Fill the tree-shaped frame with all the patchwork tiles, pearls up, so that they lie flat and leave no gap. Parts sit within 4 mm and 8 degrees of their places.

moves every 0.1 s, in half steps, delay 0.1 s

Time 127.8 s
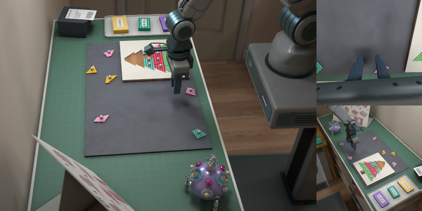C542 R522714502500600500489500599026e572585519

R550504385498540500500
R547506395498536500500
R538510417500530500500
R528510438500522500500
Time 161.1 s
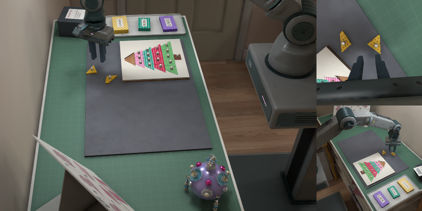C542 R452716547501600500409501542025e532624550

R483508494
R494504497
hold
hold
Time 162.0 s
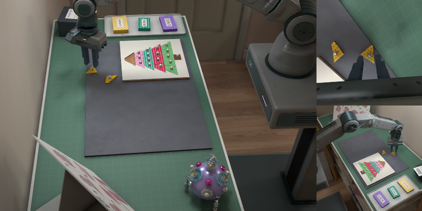C542 R448721546500600500409500542025e529628549

R500516500
R500510500
R500504500
hold
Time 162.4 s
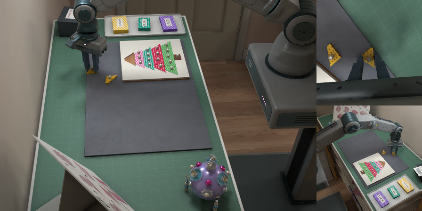C542 R448724546500600501409500542025e529630549

R500500500500500502482
hold
hold
hold
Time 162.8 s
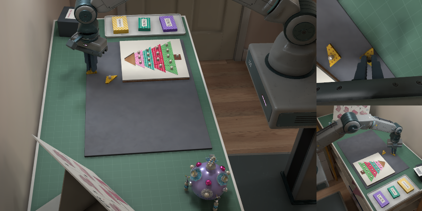C542 R448724546500600501409499542009e529629549

R500500500500500498497
hold
hold
hold
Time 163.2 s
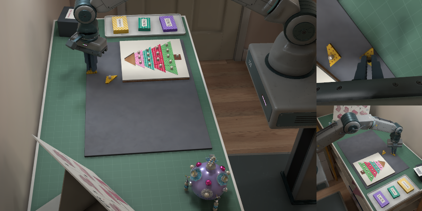C542 R448724546500600501409500542009e529630549

R500490500498500502500
R500480500
R502470502
R508466503500502500500
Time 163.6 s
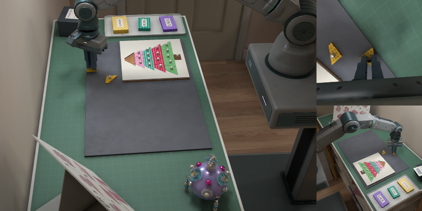C542 R449720546499600500409499542009e530627549

R522464513500506500500
R539468523500510498500
R561478539500516498500
R581488548500520500500
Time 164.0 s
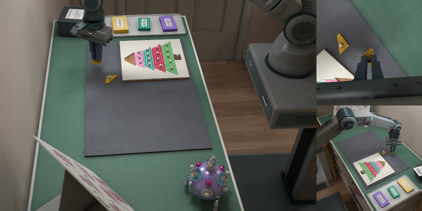C542 R457714551500600500413500549009e536617552

R594498555500522500500
R596504556500524500500
R581510548500520500500
R561512535500514498500
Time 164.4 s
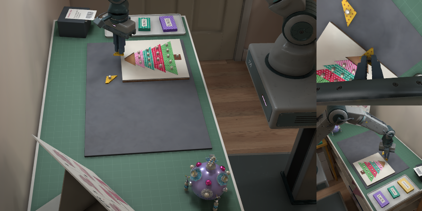C542 R476715562499600500422499562009e547604556

R535512522500508498500
R518510512500504500500
R507506505500502500500
hold
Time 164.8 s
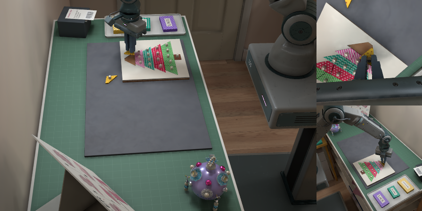C542 R481717565499600500424500565009e549602558

hold
hold
R502506500
R502514500
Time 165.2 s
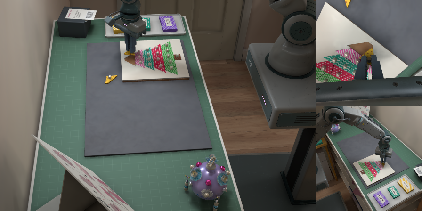C542 R481717565500600500424500565009e549602558

R500518500
R500516500
R502514500
R502512500
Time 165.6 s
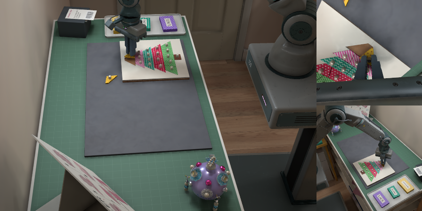C542 R481721565500600500424500565009e547604558

R500508500
R500506502
hold
hold
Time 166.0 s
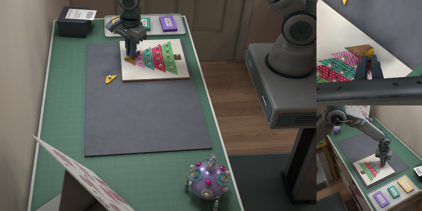C542 R481722565499600500424500565009e547605558

hold
R500500500500500498511
hold
hold
hold
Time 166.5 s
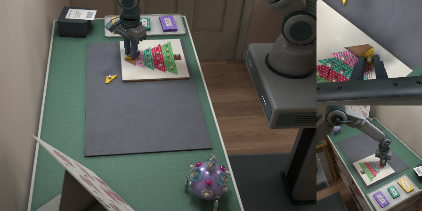C542 R481722565500600500424500565020e546605558

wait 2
R500492500
R500484500
R500478498
R497474492502500500505
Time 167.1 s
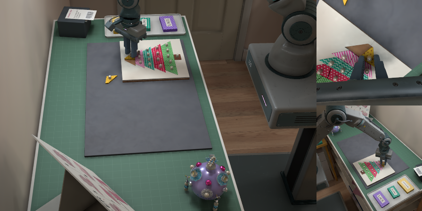C542 R481720565500600500424500565020e548604558

R489474479
R481476464
R468484441
R458492423
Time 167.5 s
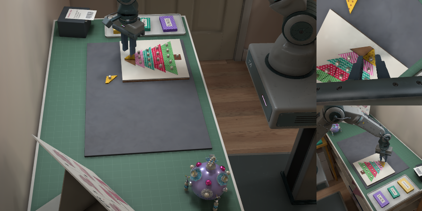C542 R478715560500600501424500565025e547603553

R453500411
R455506411
R461510426500500502500
R471512445
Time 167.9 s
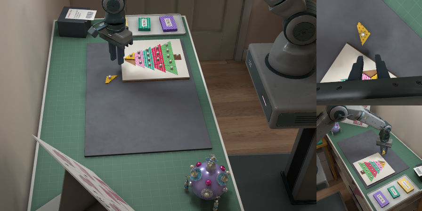C542 R467716539500600501424500565025e541609544

R482510468
R492508483
R497504494
hold
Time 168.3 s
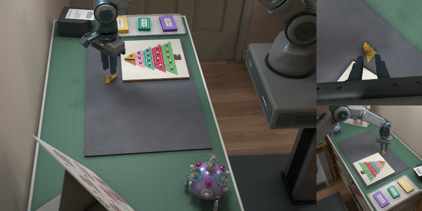C542 R465717535500600501424500565025e539611542

R500500500
R500500500
R500502500
R500514500
R500526500498500500500
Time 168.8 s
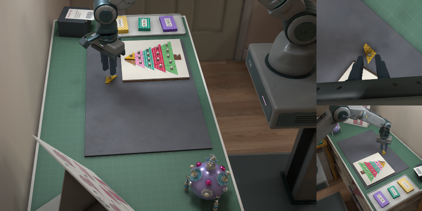C542 R465718535500600501424500565025e538612542

R500528500
R500522502
R500516500
R500512500
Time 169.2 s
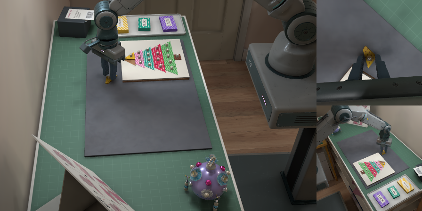C542 R465724535500600500424500565025e536614542

hold
hold
R500500500500500500482
R500500500
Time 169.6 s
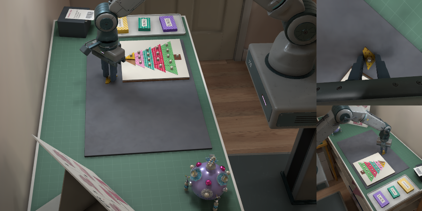C542 R465724535500600500424500565025e536615542

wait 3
R500500500500500500497
hold
hold
R500490500
R500480500
R500468502500502500500
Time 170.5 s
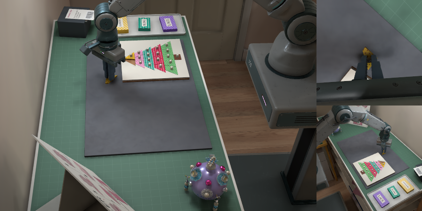C542 R465723535500600500424500565009e537614542

R502464504500506500500
R507466509500518500500
R512470517500532500500
R517478524500550500500
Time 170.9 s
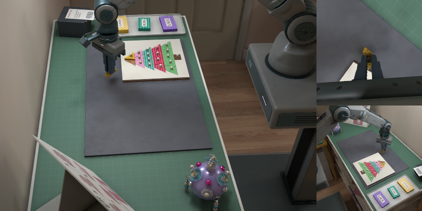C542 R466715537500600500434500575009e540609542

R522488533502566500500
R529496541502580500500
R532498544500590500500
R532498548500596500500
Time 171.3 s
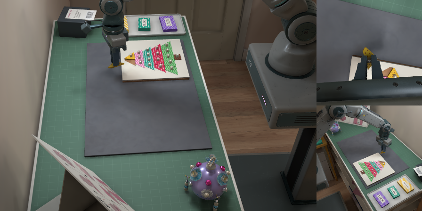C542 R471714543500600501476500597009e544604541

R532498548500596500500
R532502544500588500500
R529506541500580500500
R522510531502566500500
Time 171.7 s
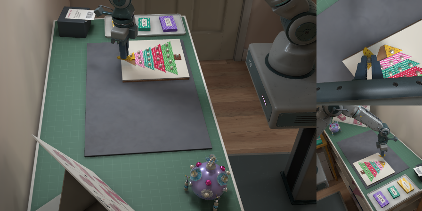C542 R478714553500600500543500590009e547602539

R517514522502548500500
R510514515500530500500
R507510509500516500500
hold
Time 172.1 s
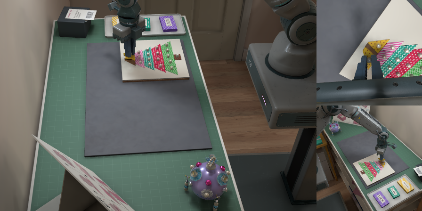C542 R481717558501600500570500571009e546602539

hold
R498500500
hold
R500502500
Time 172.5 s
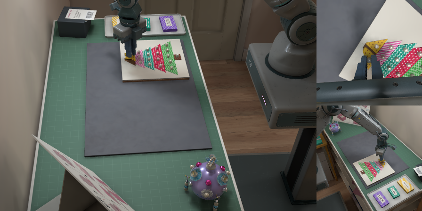C542 R481717558501600500570499571009e546602539

R502508500
R500514500
R500518500500498502500
R500516500
